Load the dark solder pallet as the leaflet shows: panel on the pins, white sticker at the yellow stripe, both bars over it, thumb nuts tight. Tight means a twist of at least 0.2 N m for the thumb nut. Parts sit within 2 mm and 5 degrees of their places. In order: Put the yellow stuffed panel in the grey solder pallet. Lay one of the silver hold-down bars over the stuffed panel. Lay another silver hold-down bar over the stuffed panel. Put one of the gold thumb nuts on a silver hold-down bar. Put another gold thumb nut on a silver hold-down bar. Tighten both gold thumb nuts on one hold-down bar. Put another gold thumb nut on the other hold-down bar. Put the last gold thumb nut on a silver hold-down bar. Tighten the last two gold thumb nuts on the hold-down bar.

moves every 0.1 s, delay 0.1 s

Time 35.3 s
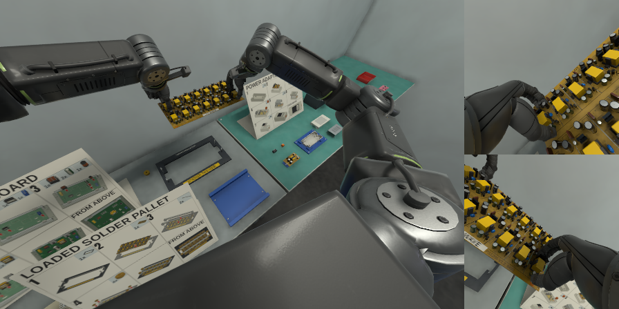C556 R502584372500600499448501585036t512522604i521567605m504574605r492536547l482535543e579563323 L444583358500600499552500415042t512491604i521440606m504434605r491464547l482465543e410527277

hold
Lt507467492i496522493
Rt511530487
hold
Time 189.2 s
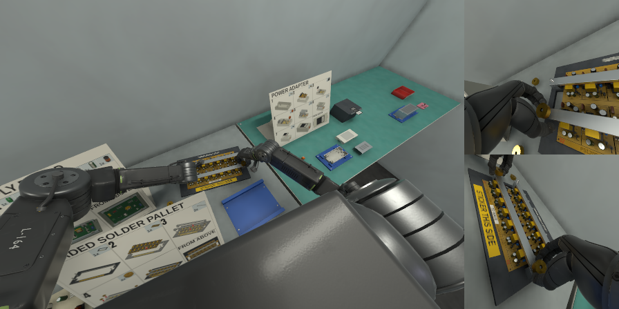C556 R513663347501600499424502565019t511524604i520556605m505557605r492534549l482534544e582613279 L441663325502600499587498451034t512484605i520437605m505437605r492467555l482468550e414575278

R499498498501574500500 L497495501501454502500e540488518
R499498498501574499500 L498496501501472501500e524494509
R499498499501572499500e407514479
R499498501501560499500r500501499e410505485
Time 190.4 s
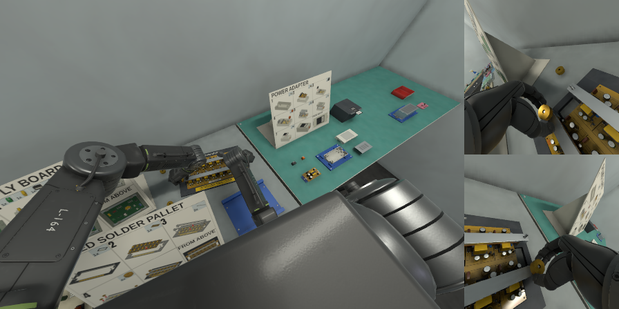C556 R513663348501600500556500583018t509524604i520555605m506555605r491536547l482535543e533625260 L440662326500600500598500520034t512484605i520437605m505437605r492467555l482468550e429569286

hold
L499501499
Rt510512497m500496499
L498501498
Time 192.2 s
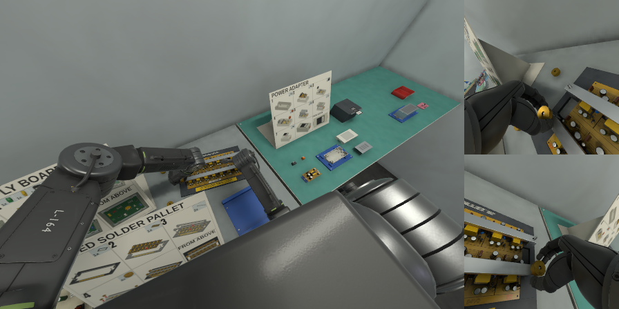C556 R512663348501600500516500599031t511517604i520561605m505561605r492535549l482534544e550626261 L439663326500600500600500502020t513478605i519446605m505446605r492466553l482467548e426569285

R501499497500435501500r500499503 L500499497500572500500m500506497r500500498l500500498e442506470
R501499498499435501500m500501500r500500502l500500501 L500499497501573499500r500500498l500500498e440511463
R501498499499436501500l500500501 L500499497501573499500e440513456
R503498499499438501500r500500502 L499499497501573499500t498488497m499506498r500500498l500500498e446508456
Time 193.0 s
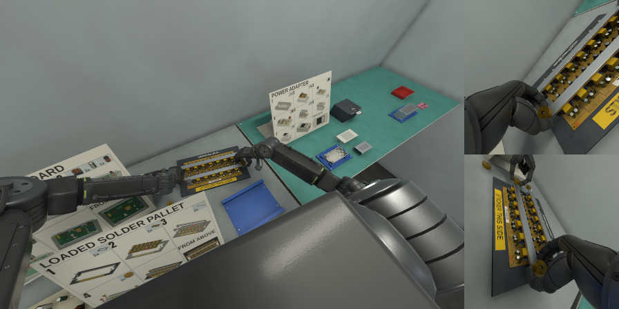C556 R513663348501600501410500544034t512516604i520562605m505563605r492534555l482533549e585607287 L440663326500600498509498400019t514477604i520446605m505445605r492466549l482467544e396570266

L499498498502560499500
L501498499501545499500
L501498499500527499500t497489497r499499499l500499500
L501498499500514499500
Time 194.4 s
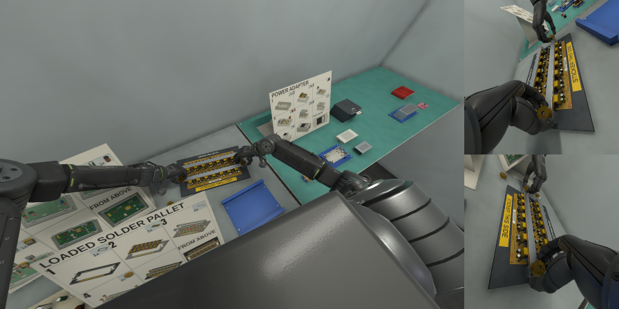C556 R513662348500600500406500533034t512516604i520562605m505563605r492534555l482533550e586605289 L440663326500600500435500424019t514478605i520446605m505446605r491464547l482465543e398561271

hold
R500499499500501500500t500505500i500496500m500495500 L501498499
Rt500511500i500490500m500490500 Lt496487496i499504499
Rt500503500i500499500m500499500
R500500498t501508498i500497499m500498499r500500499l500500499
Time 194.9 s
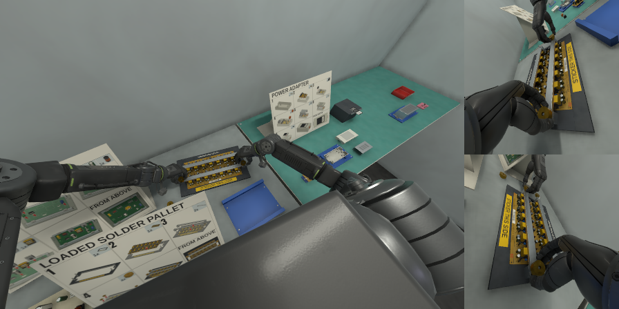C556 R513662348500600500406500533025t512521604i520558605m505558605r492534555l482533550e586605289 L440662326500600500435500424019t513478605i520447605m505446605r491464547l482465543e398561271

Rt502513496i499496498m500496498r500500497l500500498
R500500499500503500500t502516495i499493498m500494498l501500498
R500499498500520500500l501501498
R499499498500538500500t502515496i500493499m500494499r500500498l501501498
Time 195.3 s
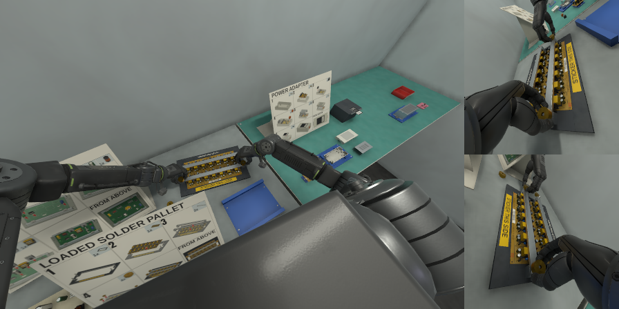C556 R513663348500600500406500534020t512524604i519556604m505556604r492534553l482533548e586605289 L440662326500600500435500424019t513478605i520447605m505446605r491464547l482465543e398561271

R499499497500554500500r500500498e480531458
R499499497500562500500i499494499m500494498r500500498l500500498
R500499498501566500500t507515496r500500498l500500498
R500499498501565500500t510515496r500500498
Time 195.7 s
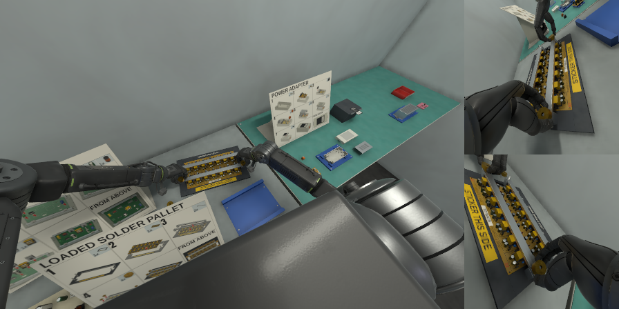C556 R512663348500600499436501577018t506524603i520554605m506556605r492534551l482534545e582613279 L440663326500600500435500424019t512478605i520447605m505446605r491464547l482465543e398561271

R501499499501556500500
R500499500501543499500t513515496r500501498l500501499
R501499500501528499500m499492497
hold
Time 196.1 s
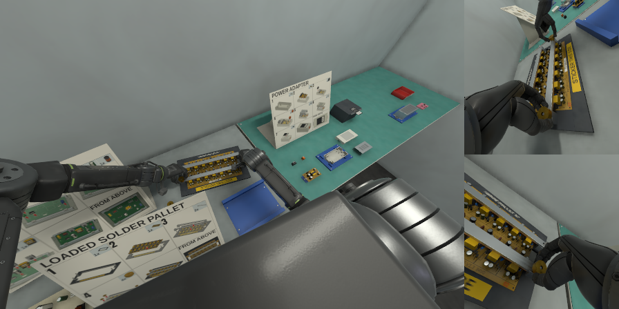C556 R512663348499600500487500599019t510524604i520554605m506558605r492535548l482535544e566623267 L441663326500600500435500424019t512478605i520447605m505445605r491464547l482465543e399561271

hold
hold
Rm499491497r499501499l500500499
hold
Rt507511497i499497499m500493498
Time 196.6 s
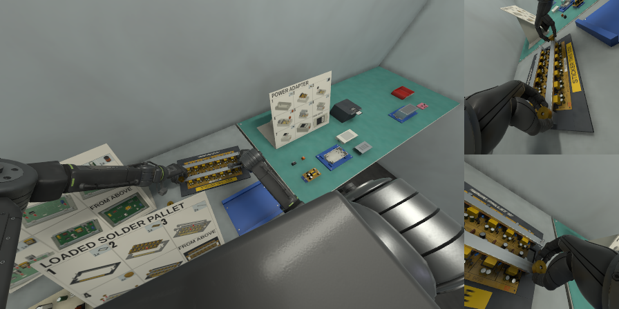C556 R512663348500600500496500600019t510524604i521554605m505557605r491535547l482535543e561624265 L441663326500600500435500424019t512478605i520447605m505445605r491464547l482465543e398561271

Rt503504499i499499499m500498499r501500500l500500501
R501499500500501500500t500499500i500501500m501501500r501499501
Rt500499500i500501500m500502500
R501499499500499500500t500499500i500501500m500503500
R500499498500486500500t500498500i500502500m500503500
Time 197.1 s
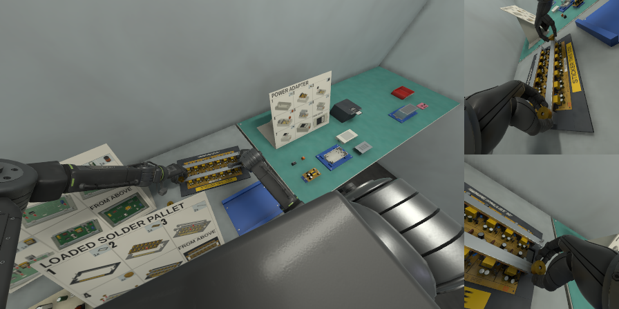C556 R513663348500600500497500600023t510522604i521556605m505559605r492535548l482535544e561624265 L440663326500600500435500424019t512478605i520447605m505445605r491464547l482465543e398561271

R501499498500471500500t501495500i500505500m500504500r500500501
R501500498500458500500t502495500i499505500m500502500r500499503l500500501
R502500498500453500500l501498503
R501499499500457501500t502498500l500499503
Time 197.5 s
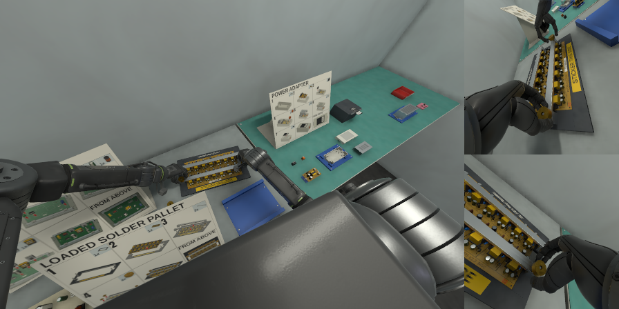C556 R512663348501600500468500595032t511517604i520561605m505562605r492534550l482535544e568622268 L440663326500600500435500424019t512478605i520447605m505445605r491464547l482465543e398561271

R501499500500465501500r499501503l501498503
R501498500500477501500i500501501r499500503l501499503
Rr500500503
hold
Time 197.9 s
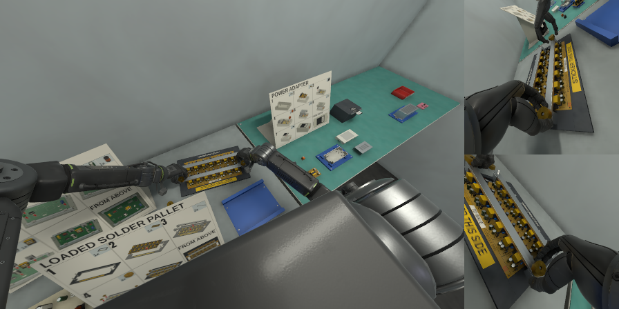C556 R512663348500600500437500578034t512516604i520562605m505562605r491534553l482533548e579615276 L440663326500600500435500424019t512478605i520447605m505445605r491464547l482465543e398561271

R500499499r500500502l500500501
hold
hold
Rt500505501i500493500m500495501
R500499500500501500500t500510501i500488500m500490501
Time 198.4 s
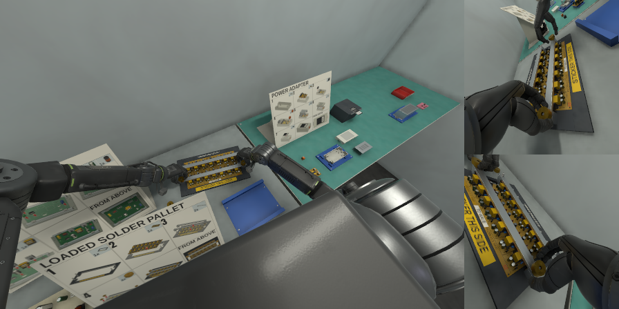C556 R513663348500600500435500576033t512516604i520562606m505562605r492534556l482533550e581614278 L440663326500600500435500424019t512478605i520447605m505445605r491464547l482465543e398561271

Rt500511500i500490500m500488500
Rt500503500i500493500m500494500
Rt501508498i499495498m500497498
Rt502520493i498490496m500492495r500500498l500501499 Lt498487496m500507496
Rt503531487i497486494m499487493l500500498
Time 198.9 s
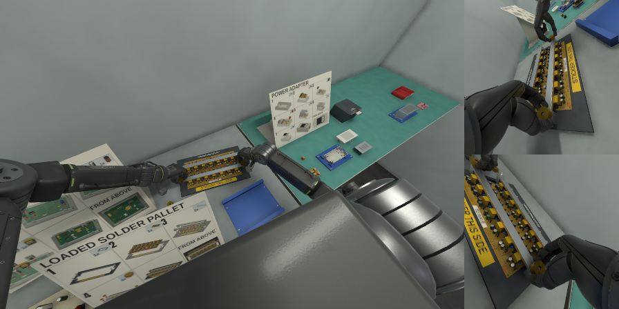C556 R513663348500600500436500576021t513520605i521553606m505554606r492534556l482533550e581614278 L440663326500600500435500424019t512478605i520447605m505445605r491464547l482465543e398561271

R500499499500501500500t503533486i497484494m499486493r500500497
R500498499500507500500t503531487l501500498
R501498499500514500500t502527489i498486495m500488495r500500498l501501498
R501498499500520500500t501524491i499487496m500489496r500500498
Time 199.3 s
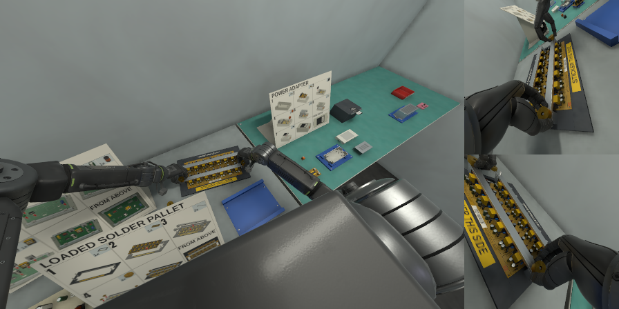C556 R512663348500600500437500577018t514523604i519553605m505554605r492534553l482533548e580614277 L440663326500600500435500424019t512477604i520447605m505445605r491464547l482465543e398561271

R501499499501523500500t500522492i499489496m500490496r500500498l500500498 L500498499
R500499499501524500500r500500498l500500498
R500499499501524500500t503521493m500488495r500500498
R501499499500524500500t505523492m499487494r500500498l500501498
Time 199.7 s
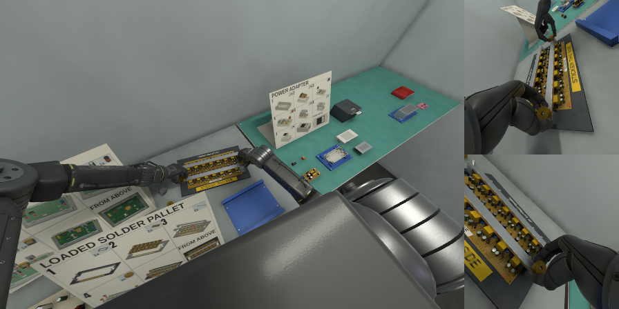C556 R513663348500600500458500591017t510524604i521552605m506555606r492534550l482533545e575619272 L441663326500600500435500424019t513477604i520446605m505445605r491464547l482465543e398561271

R501499499500524499500t507526490i497488496m499485493r500501498
R501499499500525499500t508529488i497487495m498484492
R501498499500524499500t510530487m498483492l500501499
R501498499500518500500r500501499
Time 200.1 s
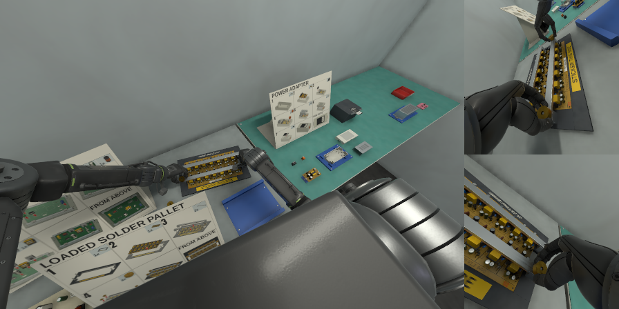C556 R512663348500600500482500598016t507524604i520550605m505556606r492535548l482534543e567622267 L441663326500600500435500424019t513476604i520445605m506444605r491464547l482465543e398561271

Rt512530487
hold
hold
Rt513530487m500482492r499501500
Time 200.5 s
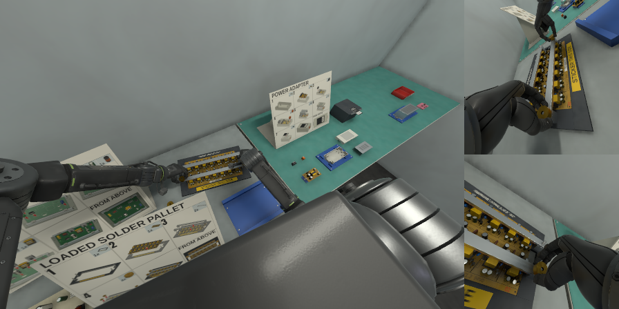C556 R512663348500600500494500600016t507524604i520549605m504556606r492535547l482535543e561624265 L441663326500600500435500424019t513476604i520445605m506444605r491464547l482465543e399561271

hold
Rt511524491i498492497m500486494
Rt503508498i499497499m500495498r501500500 Lt498490497m500509497
R501499500500502500500t499500500i500501500m500501500r501499500
Rt499499500i500501500m500501500
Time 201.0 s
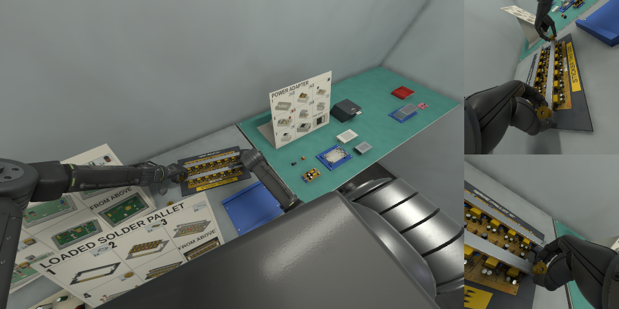C556 R512663348500600500494500600018t507523604i520549605m504556606r492536547l482535543e561624265 L441663326500600500435500424019t513476604i520445605m506444605r491464547l482465543e398561271

R501499499500499500500t500499500i500502500m500502500
R501499498500486500500t500499500i500502500m500502500
R501499498500471500500t501496500i500507500m500505500r500500501l500499501
R501499498501459500500t504493500i500512500m501506500r500498502
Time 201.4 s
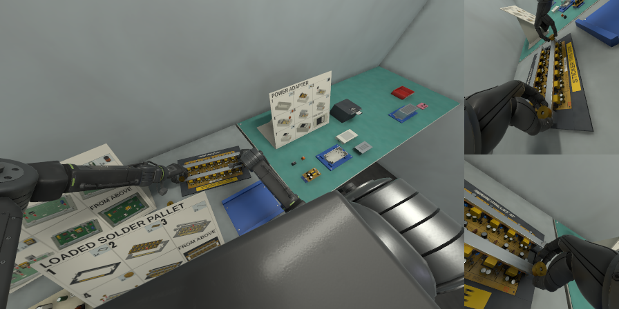C556 R513663348500600500489500599023t507520604i520552605m504559606r492535547l482535543e562624266 L441663326500600500435500424019t513476604i520445605m506444605r491464547l482465543e398561271

R501499498500455500500t505496500m501503500r500499505l500498504
R501499499500458500500i500505500
R500499499500466501500r499500503
R500499500500477501500t501501500l500500501
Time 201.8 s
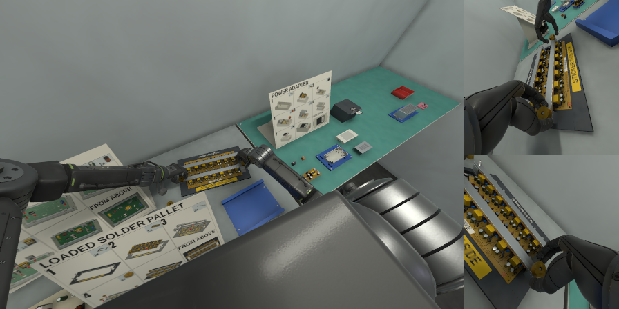C556 R512663348501600500447500585035t511515604i520563605m505563606r492534552l482533546e575618273 L440663326500600500435500424019t513477604i520446605m506444605r491464547l482465543e398561271

Rr500500502l501500501
Rl501500501
R500498499r500500502l500500501
Rr500500502l500500501
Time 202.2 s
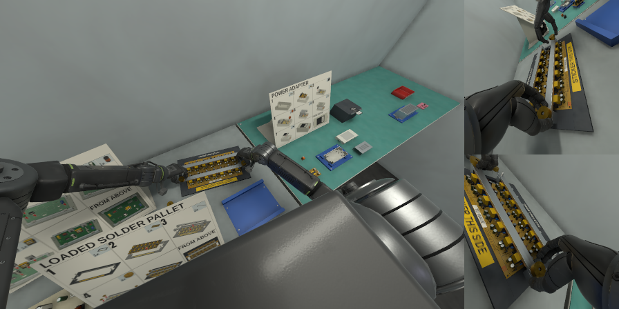C556 R513663348500600500435500576034t512516604i520563605m505563606r492534554l482533548e580614277 L440663326500600500435500424019t513477604i520446605m506444605r491464547l482465543e398561271

Rl500500501
Rl500500501
Rl500500502
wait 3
R501499498t501505500i499495500m500493499
R502499497500501500500t501511500i499489500m500488499
Rt500511500i500489500m500489499
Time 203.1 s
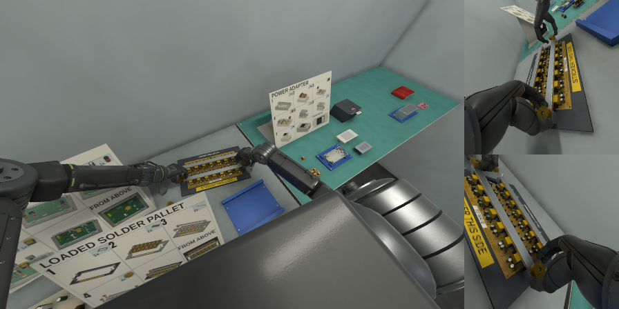C556 R513663348500600500435500576032t512517604i520562605m505561606r492534556l482533550e580614277 L440663326500600500435500424019t513477604i520446605m506444605r491464547l482465543e398561271

Rt500498500i500496500m500495500
R500499498t500502499m500499499
Rt501514496i499495498m500494497r500500499l500500499
Rt503527491i498489496m500489495r500500497l501500498
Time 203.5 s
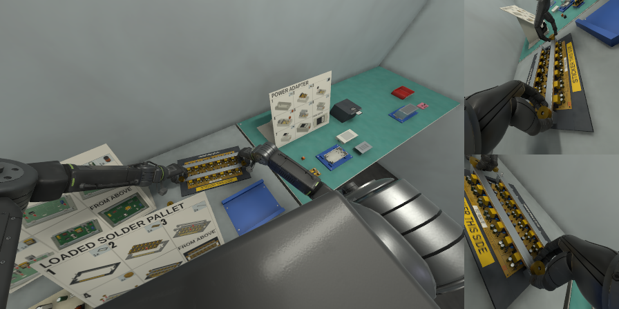C556 R513663348500600500436500577022t512520605i520554605m505554605r492534556l482533550e581614277 L440663326500600500435500424019t513477604i520446605m506444605r491464547l482465543e398561271

R500499498500501500500t504532487i498486495m499485493
R500498499500507500500i498486495m499485493l501500498
R500498499500514500500i498485495r500500498l501500498
R500498499500520500500r500500498
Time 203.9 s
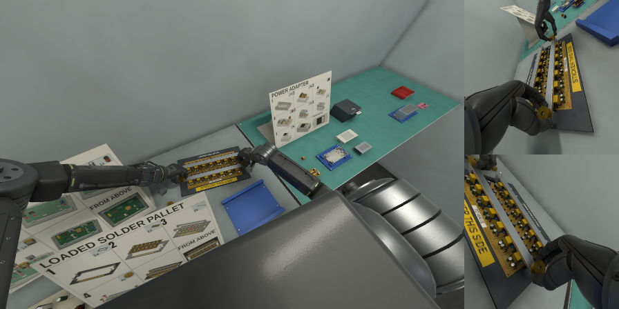C556 R513663348500600500438500579018t511523604i520554605m504553605r492534553l483533548e580614277 L440663326500600500435500424019t513477604i520446605m506444605r491464547l482465543e398561271

R500499499501523500500r500500498l500500498
R500499499501525500500
R500499499501525500500t509530488m500485493r500500498l500500498
R501499499500525499500e474513487
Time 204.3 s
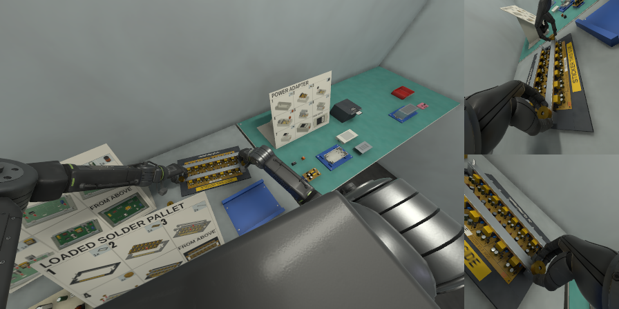C556 R513663348500600500458500591017t507523604i520552605m504554605r492534551l482533546e575619271 L441663326500600500435500424019t513477604i520446605m506444605r491464547l482465543e398561271

R501499499500525499500t512530488r500500498l500501498
R501499499500525499500t514530487m500484492
R501498499500524500500
R501498499500518500500t515530487m499483492r499501499l500501499
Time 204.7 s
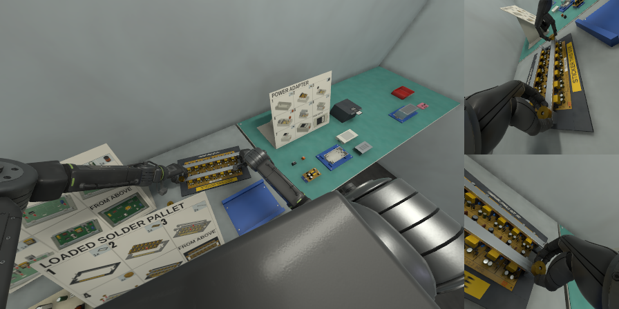C556 R513663348500600500480500598017t506523604i521551605m505555605r492533549l482534544e567622267 L441663326500600500435500424019t513477604i520446605m506444605r491464547l482465543e398561271

hold
hold
hold
Ri497490495m500481491r500501499
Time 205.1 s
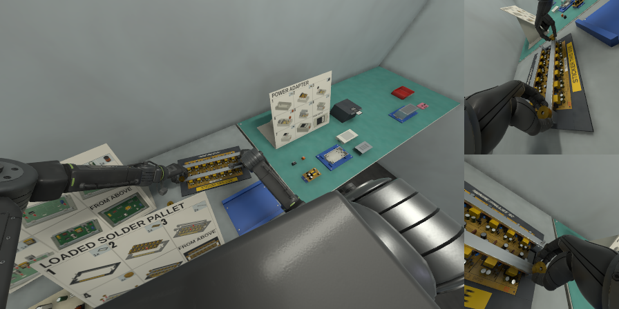C556 R513662348500600500495500600017t510523604i520550605m504555605r491534548l482535543e562624265 L441662326500600500435500424019t513477604i520446605m506444605r491464547l482465543e399561271

hold
Rt509523492i498492497m500486494r500501500 Lt499492498i499504499m499507498
Rt503508498i500497499m500495498r500500501 Lt500497499i500502499m500502499
R502499500t500499500i501500500m500501500 L499499498500501500500t500501500i500499500m500499500
R502499500500501500500t500499500i500501500m500501500r500499500 Lt500502500i500499500
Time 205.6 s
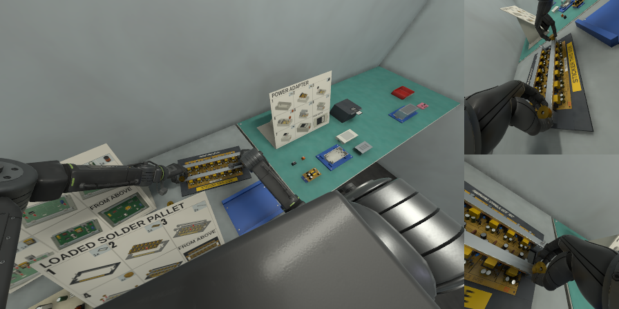C556 R513662348500600500495500600018t510523604i520550604m504556606r492535547l482535543e562624265 L441662326500600500435500424020t513477604i520445605m505443605r491464547l482465543e398561271

R501499499500498500500t500499500i500502500m500502500 L500499499500498500500t499502500i500499500m500499500
R501500499500482500500t500499500i500502500m500502500 L501499499500481500500t499503500i500498500m500499500
R501500498500463500500t501496500i500507500m500505500r500500501l500500501 L501499498500461500500t500505500i500495500m500495499r500501501l500501501e484525478
R501500498500447500500t502494500i500510501m501505500l501498502 L501500497500444500500t500505500l500500502e484536473
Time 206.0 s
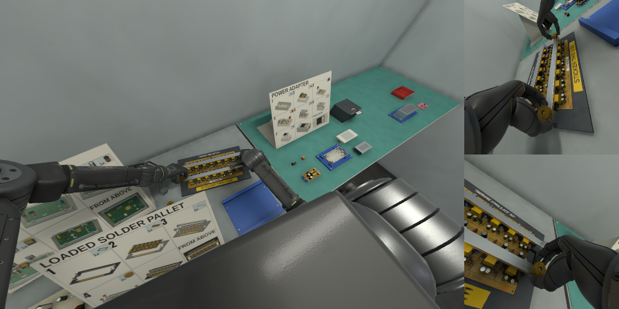C556 R513663348500600500488500599024t510520604i521553605m504558606r492534548l482535543e563624266 L441662326500600500441500419026t513480604i520442605m506441606r491464547l482465543e398561271

R501499498500439500500t502496500i499508501r500499505l500499504 L500499497500436500500m500497500r500502505l500501503
R502499498500437501500l500499503 L500498498500433500500r500501504l501503503e504541487
R503498499500436501500t501500500 L500498499501432501500l501502504
R504498500499437501500r500500502l500500501 L500499499501432501500r500500502e525534507
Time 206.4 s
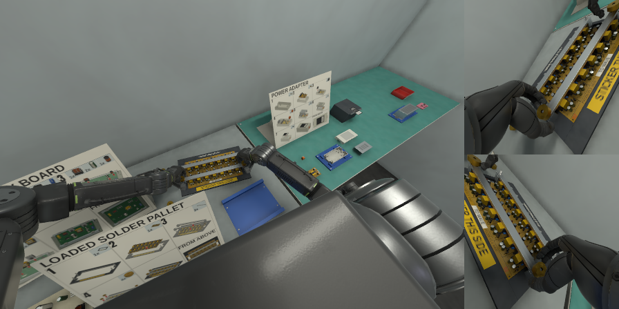C556 R513663348501600500432501573035t512515604i520562606m505563606r492533552l482533547e580615277 L441663326501600499503499400034t513484604i520438605m506437605r492466551l482467547e394572264

R504498501499438502500r500500502l500500501e511467548 L501500499501432501500l500500502e533530515
R502497502500448502500l500500501 L501500498500432501500r500500502e541514528
R500497501500459502500l500500501 L502500498500434501500l500500501e549491543
R498497499500474502500i501497499r500500501l500500501 L501498498500444501500r500500502e548478545
